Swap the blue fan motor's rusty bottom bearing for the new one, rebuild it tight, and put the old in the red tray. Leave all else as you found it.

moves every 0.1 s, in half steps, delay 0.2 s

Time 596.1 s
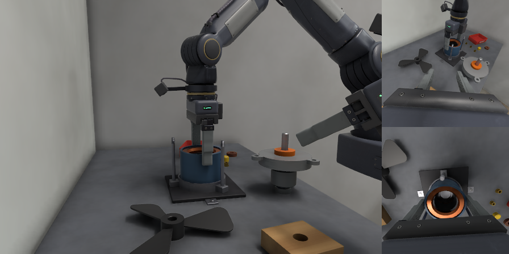C509 R504541403500600500481500598109e555432438 L545521357435553555565500576056e627441283

hold
hold
hold
hold
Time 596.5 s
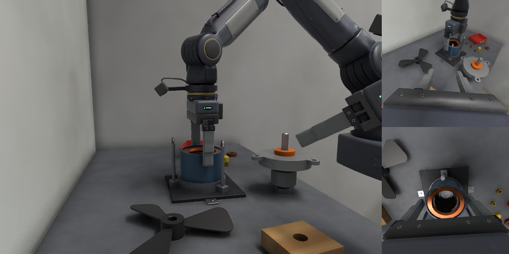C509 R505541403500600500481500598109e555432438 L544521357435553555565500576056e627441283

hold
hold
R501498502
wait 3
R503474501
R503446501
R502422499
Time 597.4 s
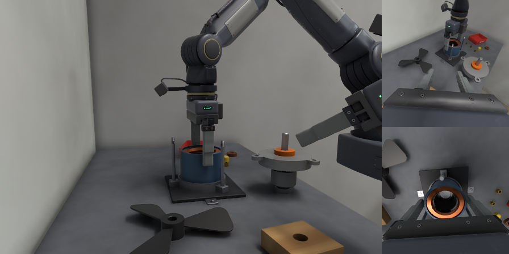C509 R505539404500600500481500598109e556432438 L544521357435553555565500576056e627441283

R508412499
R535432495
R565458488
R587480485
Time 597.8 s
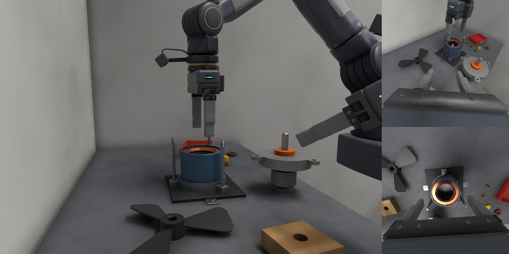C509 R508523403500600500481500598109e564424441 L544521357435553555565500576056e627441283

R597492483
R602498483
R600500484
R594500484
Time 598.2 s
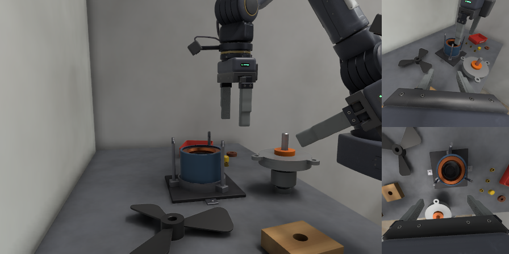C509 R528521400499600500481500598109e575418444 L544521357435553555565500576056e627441283

R581500485
R563500489
R543502494
R525508497
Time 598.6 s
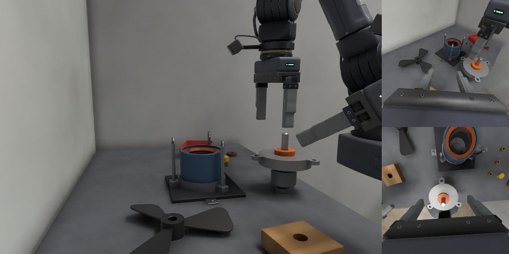C509 R545521397499600500481500598109e583414446 L544521357435553555565500576056e627441283

R513514499
R506512499
hold
hold
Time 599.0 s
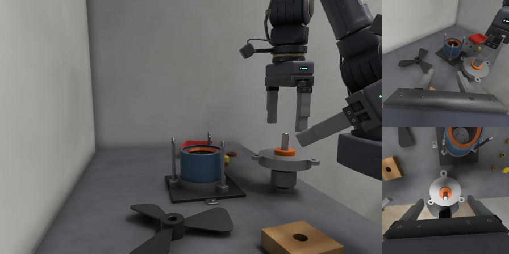C509 R549523396500600500481500598109e583414446 L544521357435553555565500576056e627441283

hold
R501516502500500500460
R501532502500500500460
R503536501500500500460
R502530499500500500460
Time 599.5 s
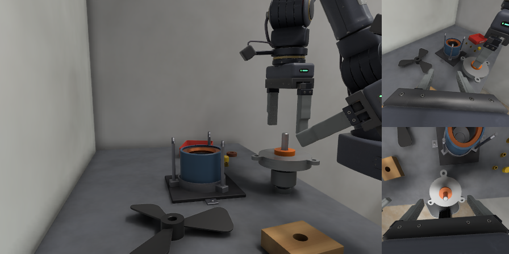C509 R549526396500600500481500598107e581415444 L544521357435553555565500576056e627441283

R503524501500500500460
R501518502500500500460
R501514502498500501466
R503514501
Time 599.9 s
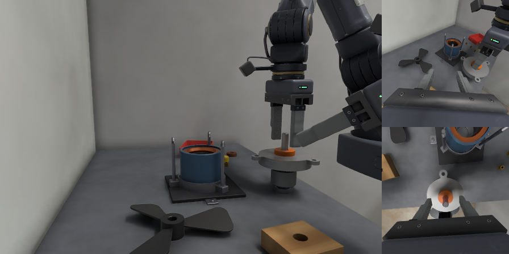C509 R549532396500600500481500598057e577417441 L544521357435553555565500576056e627441283

hold
hold
hold
hold
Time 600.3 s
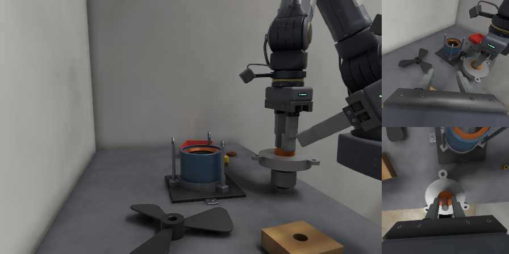C509 R549535396500600500481500598030e576417440 L544521357435553555565500576056e627441283

R500500500500500500470
hold
hold
R503498501
hold
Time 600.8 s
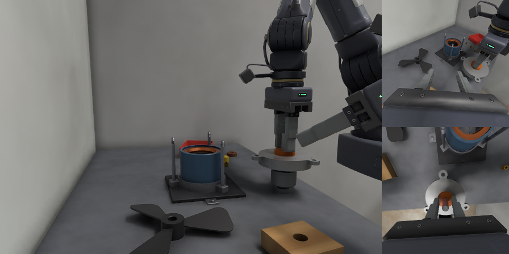C509 R549535396500600500481500598026e576417440 L544521357435553555565500576056e627441283

hold
hold
hold
R503472501
R501444502
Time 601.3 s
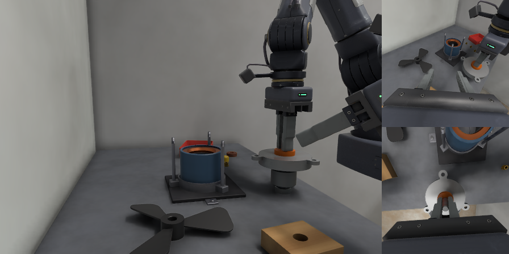C509 R549535396500600500481500598014e576417440 L544521357435553555565500576056e627441283

R499422498
R500412500
R499406498
R496412500
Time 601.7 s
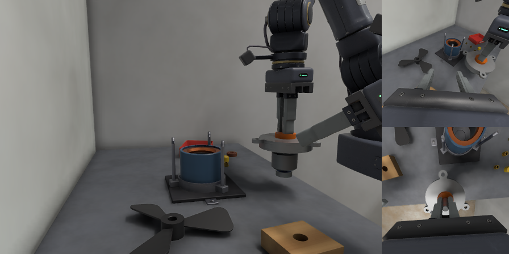C509 R549521396501600500481500598014e585414447 L544521357435553555565500576056e627441283

R483418501
R469426505
R449444510
R433460512500500500500
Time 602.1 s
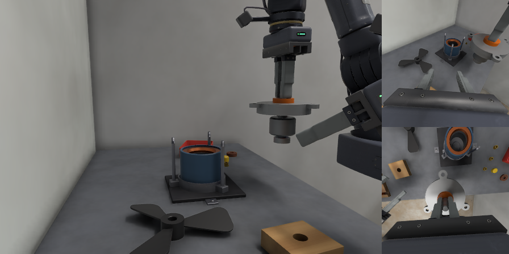C509 R545504397501600500480500598014e591413452 L544521357435553555565500576056e627441283

R425478514
R425490514
R423494515
R421494516
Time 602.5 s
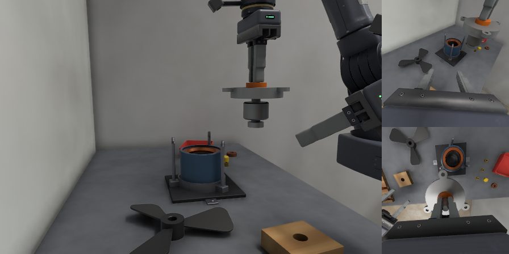C509 R529499400501600500480500598014e585414448 L544521357435553555565500576056e627441283

R423494515
R425496514
R435512512
R451530509
